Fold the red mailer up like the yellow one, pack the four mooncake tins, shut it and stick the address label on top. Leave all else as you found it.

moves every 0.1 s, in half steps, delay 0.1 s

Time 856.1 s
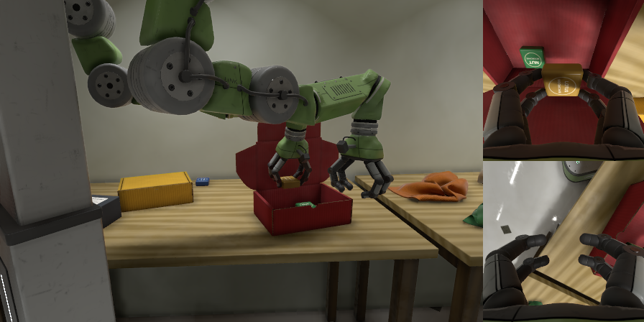C513 R569566422493600495439500579045t518469631i518530631m482531630r482469630e508504383 L534571473492595529403499474053t518532646i518464646m482465646r482533646e463501442

L498500501499500498500
L495522509
L485562523499500498500
L482588524
L487594516
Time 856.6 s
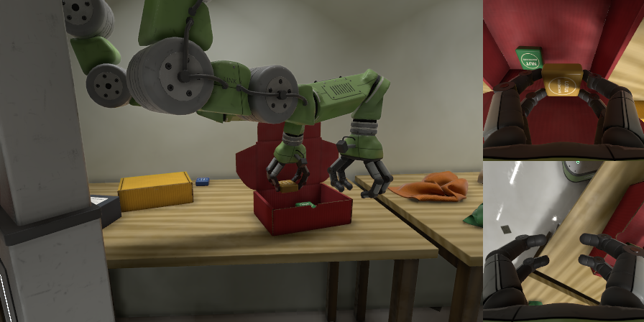C513 R569566422493600495439500579045t518469631i518530631m482531630r482469630e508504383 L532580476492596528403500474053t518532646i518464646m482465646r482533646e462506444

L494578507
L496550501
L499528498
L499520498
L497514499
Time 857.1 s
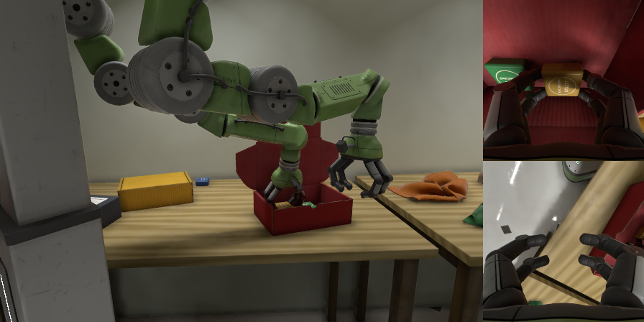C513 R569566422493600495439500579045t518469631i518530631m482531630r482469630e508504383 L531596478492596528403500474053t518532646i518464646m482465646r482533646e465509444

L496506500
hold
hold
Lt500494499i500508499m500511498r500490498
Lt500499500i500500501m500501500r500499500
Lt500501500i500499500m500499500r500501500
